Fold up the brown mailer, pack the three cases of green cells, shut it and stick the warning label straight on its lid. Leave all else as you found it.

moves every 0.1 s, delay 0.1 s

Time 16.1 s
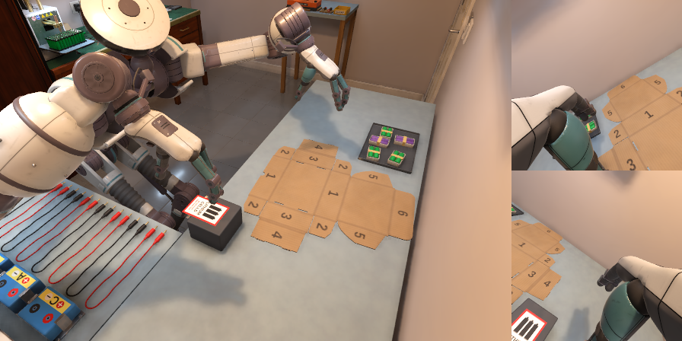C541 R464615370499600500591501459119t521486652i530630654m506630655e353621337 L553624478500600500409500541119t522514652i530370654m506370654e524619593

hold
B499502500
B495506499
B490512498
B485518497
B481524496
B477528495
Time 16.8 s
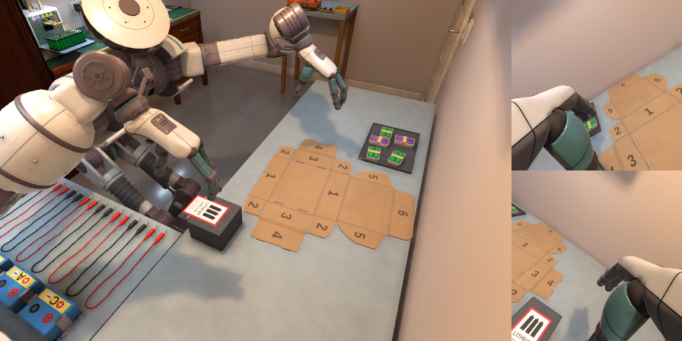C541 R461615376499600500591501459119t521486652i530630654m506630655e349621345 L551624483500600500409500541119t522514652i530370654m506370654e523619600

B474532494
B471535493
B470537493
B469538493
B469538493
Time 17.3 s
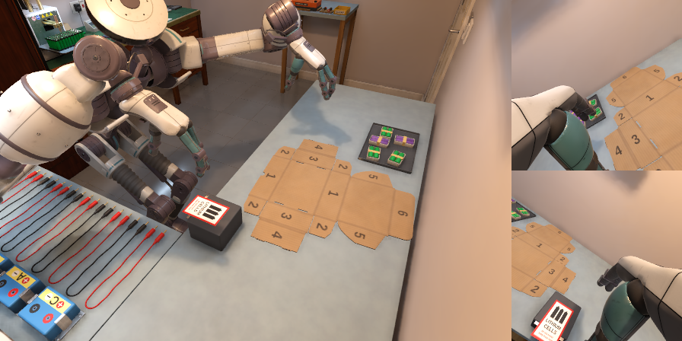C541 R452615396499600500590501457119t521486652i530630654m506630655e339621368 L544624501500600500410500543119t522514652i530370654m506370654e519619619

B470537493
B472534494
B475531495
B478527495
B482522496
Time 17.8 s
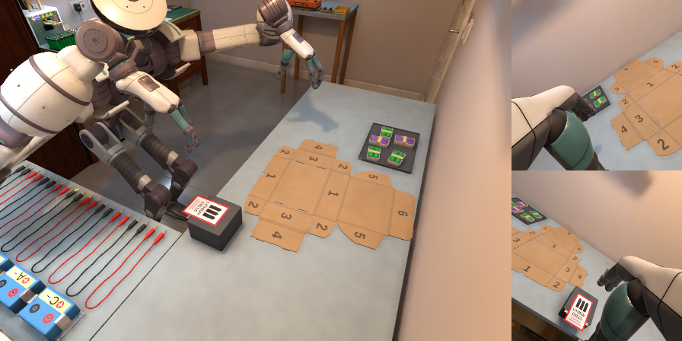C541 R444615416499600500589500455119t521486652i530630654m506630655e331621390 L538624520500600500411500545119t522514652i530370654m506370654e516619637

B487516497
B492510498
hold
hold
hold
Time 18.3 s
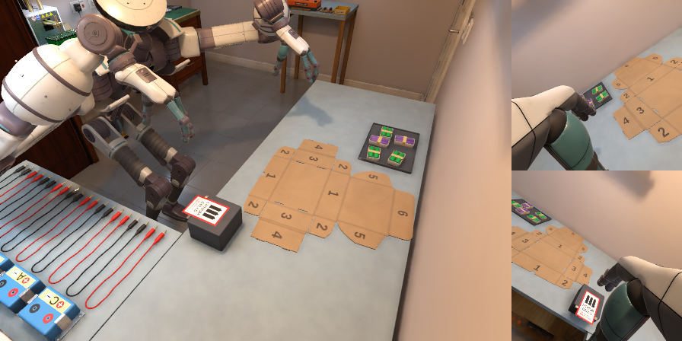C541 R441615423499600500589500454119t521486652i530630654m506630655e328621396 L536624526500600500411500546119t522514652i530370654m506370654e515619642

R500499499 L500499499
R499494501e503499500 L499494501e501504496
R499488502e505497500 L499487502e501504493
R500483501e506492500 L500482501e501501491
R500479500e507488500 L500479500e500496491
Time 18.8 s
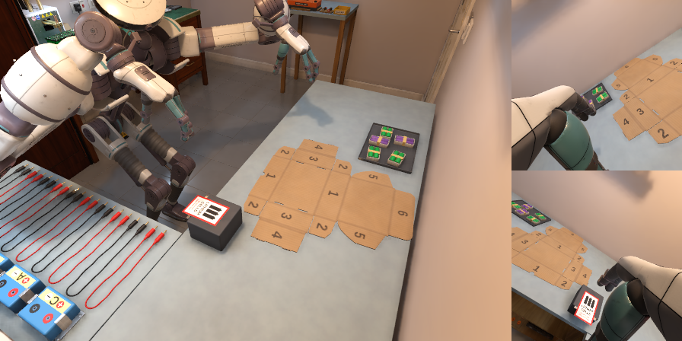C541 R441611423499600500589500454119t521486652i530630654m506630655e330619396 L536621526500600500411500546119t522514652i530370654m506370654e515619639

R500474500e508485500 L500475499500500499500e500491490
R500471500e509483500 L500470500e499486491
R500473500499500500500e507483500 L500473500e499485492
R499476500e504483501 L500477500e499485493
R500478500e503483501 L500478500e499485495
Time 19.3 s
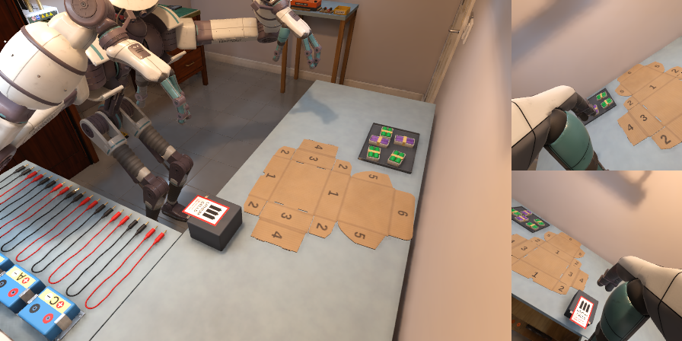C541 R441598423500600499589500454119t521486652i530630654m506630655e334610396 L536607525501600499411501546119t522514652i530370654m506370654e515613635

R500479500e503483501 L500479500e499486495
R500482500500500500500e501484501 L500481500e498487496
R500481500e500483501 L500480499e498485496
R500478500e501480501 L500478499e498482497
R500478500e502481501 L500477500e498483497
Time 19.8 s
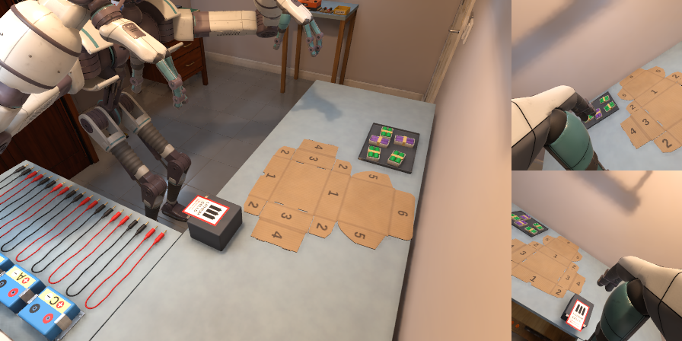C541 R441587423500600499589500454119t521486652i530630654m506630655e335601397 L536596525501600500411501546119t522514652i530370654m506370654e514605633

R500478501e502481501 L500478501e498484497
R500478501e501482501 L500478500e497484497
R500477500e501480502 L499478500e497483496
R500476500500500499500e499478502 L499476500e496482496
R500476500e498476502 L500475500e496480497
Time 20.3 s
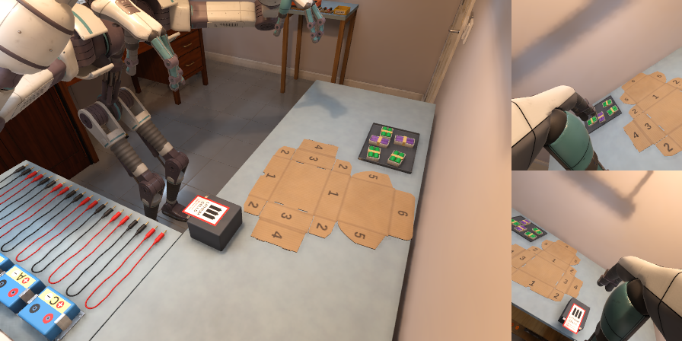C541 R441575423500600499589500454119t521486652i530630654m506630655e336591397 L536584525501600499411501546119t522514652i530370654m506370654e512596631

R499478500e498477502 L500478500e496481498
R500480500e499480502 L500481500e496484498
R500481500e499481502 L500482500e495486497
R501482500e498480503 L501483499e494487497
R501486499500500501500e495479504 L501486499e493488498
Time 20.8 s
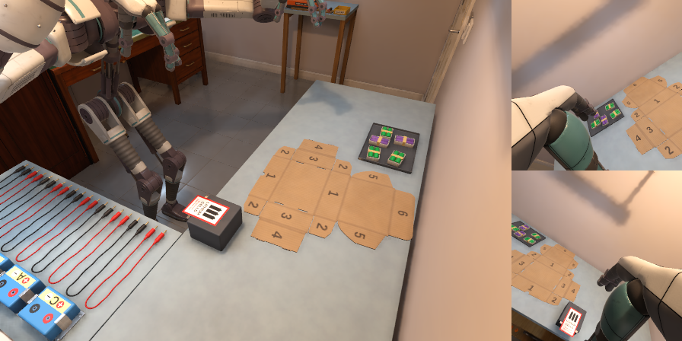C541 R441564423500600499589499454119t521486652i530630654m506630655e335580399 L536574526501600500411501546119t522514652i530370654m506370654e510588629

R501492499e495484503 L500493499e493493498
R501498499 L501499500500500501500e496502496
L501503500
R501501500
R501497500500500500500 L500497499
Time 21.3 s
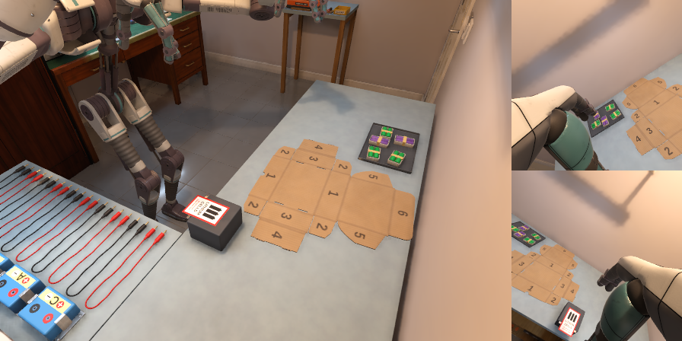C541 R441563423499600499589500454119t521486652i530630654m506630655e334576399 L536572525500600500411500546119t522514652i530370654m506370654e508588628

hold
hold
hold
R501499500501500499500
R503499500503501498500
